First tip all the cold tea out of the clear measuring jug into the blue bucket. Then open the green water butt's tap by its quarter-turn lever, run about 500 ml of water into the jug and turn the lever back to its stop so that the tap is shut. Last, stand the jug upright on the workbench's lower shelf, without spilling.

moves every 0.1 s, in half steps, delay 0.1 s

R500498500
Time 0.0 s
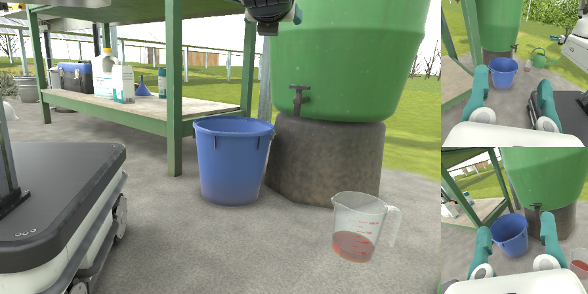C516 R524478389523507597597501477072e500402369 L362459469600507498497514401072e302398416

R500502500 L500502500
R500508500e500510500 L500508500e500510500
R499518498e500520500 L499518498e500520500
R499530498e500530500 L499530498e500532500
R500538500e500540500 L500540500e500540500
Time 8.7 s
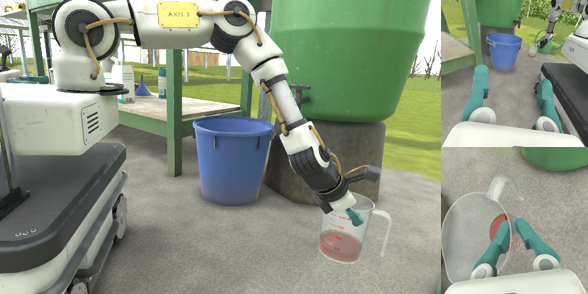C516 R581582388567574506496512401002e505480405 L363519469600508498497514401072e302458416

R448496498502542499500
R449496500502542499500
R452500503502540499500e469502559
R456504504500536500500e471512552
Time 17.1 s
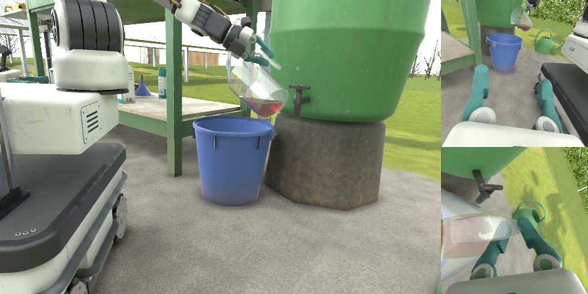C516 R534495443590542491534418455009e417442432 L363519469600507498497514401072e302458416

R478486535473498481500
R476486537473498481500
R475490538473500481500
R473492539473500481500
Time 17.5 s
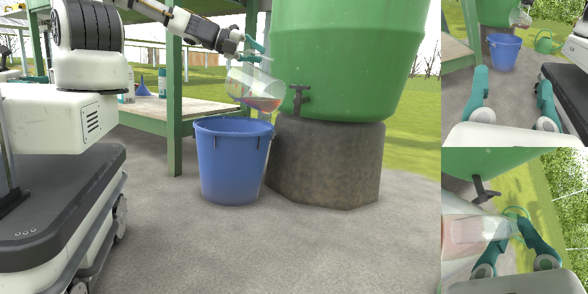C516 R529492450595528485523407472009e410452437 L363519469600507498497514401072e302458416

R473494539473500481500
R475496541473498481500
R475498541473500481500
R473500542473500481500
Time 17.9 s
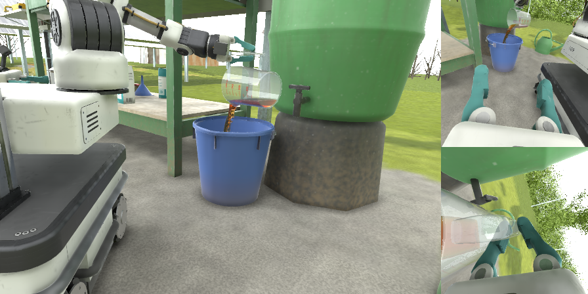C516 R524491458598511481510401491009e405460439 L362519469600507498497514401072e302458416

R473502539473500481500
R476502537474498483500
R481504527480500486500e491540508
R487502519486500491500
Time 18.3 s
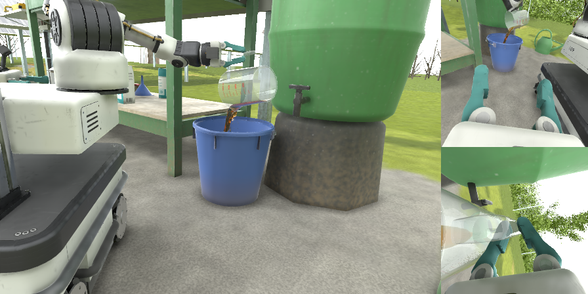C516 R519492466598495481497401510009e403468441 L362519469600507498497514401072e302458416

R494500508
R498498504
hold
hold
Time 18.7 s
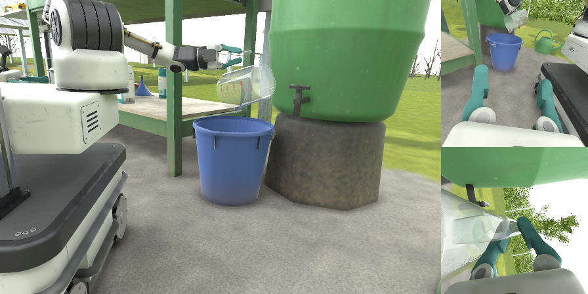C516 R517492469598490481493401516009e402472442 L362519469600507498497514401072e302458416

hold
hold
hold
hold
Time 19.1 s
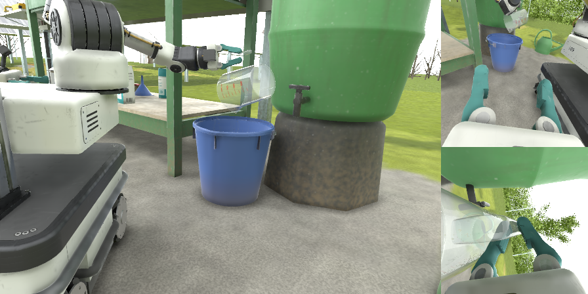C516 R517492469598490481493401516009e402472442 L362519469600507498497514401072e302458416

hold
hold
hold
hold
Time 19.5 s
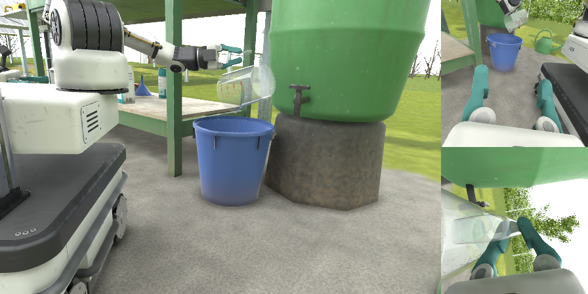C516 R517492469598490481493401516009e402472442 L362519469600507498497514401072e302458416

hold
hold
hold
hold
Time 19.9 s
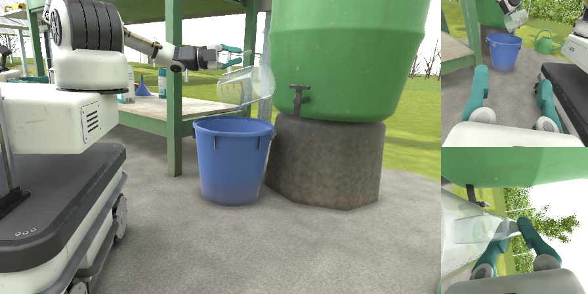C516 R517492469598490481493401516009e402472442 L362519469600507498497514401072e302458416

hold
hold
hold
hold
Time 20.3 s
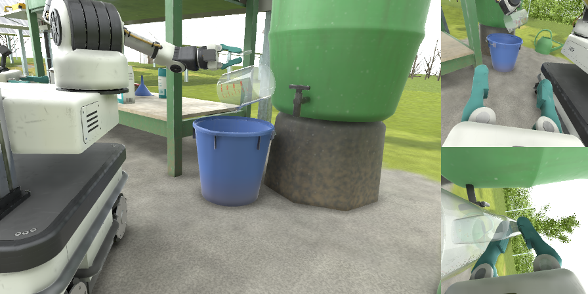C516 R517492469598490481493401516009e402472442 L362519469600507498497514401072e302458416

hold
hold
hold
hold
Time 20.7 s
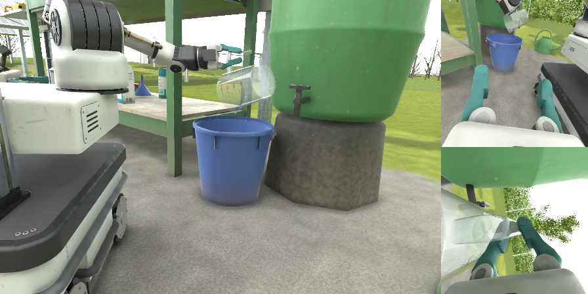C516 R517492469598490481493401516009e402472442 L362519469600507498497514401072e302458416

hold
hold
hold
hold
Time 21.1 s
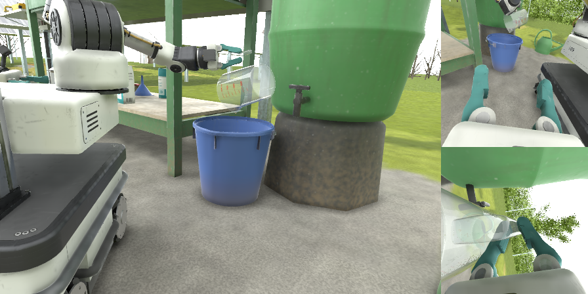C516 R517492469598490481493401516009e402472442 L362519469600507498497514401072e302458416

hold
hold
hold
hold
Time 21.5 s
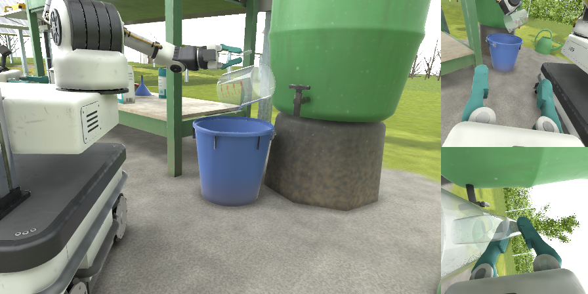C516 R517492469598490481493401516009e402472442 L362519469600507498497514401072e302458416

hold
hold
hold
R508500488505500503500
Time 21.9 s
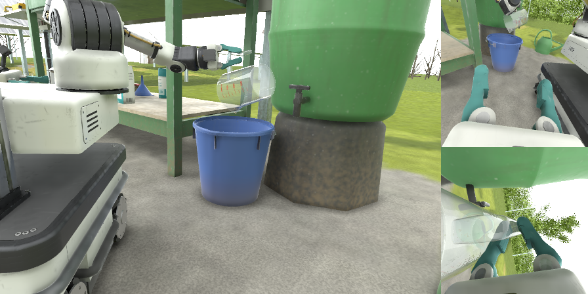C516 R517492469598490481493401516009e402472442 L362519469600507498497514401072e302458416

R516500475512500508500
R527502461522502516500
R533506450533502522500
R544512432544504528500
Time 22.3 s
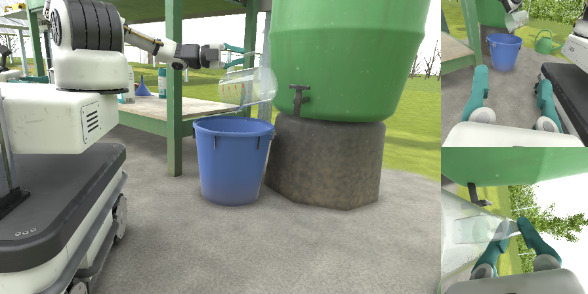C516 R520493465598497480498400508009e403469441 L362519469600507498497514401072e302458416

R552518420550504533500
R557526410554506535500
R554536407557506535500
R553546403560506535500 L500498500
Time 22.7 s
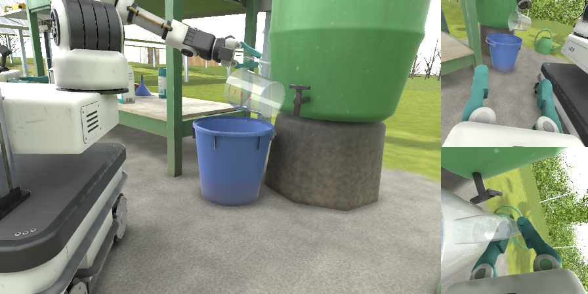C516 R530497451595524481520405475009e410456440 L362519469600507498497514401072e302458416

R550556403560506535500
R546564404559506533500
R543572406556506533500e627440468
R538582410555506532500e640450459
